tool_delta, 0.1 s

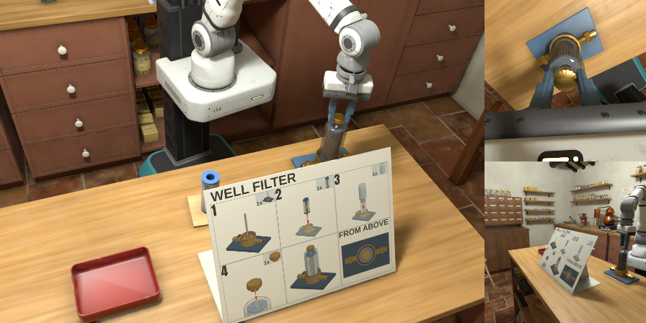R 293 771 958, 0 100 -1, -100 0 6, 31. Camera 956, 4 70 71, 100 -6 0

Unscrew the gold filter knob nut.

R499500501499500445510
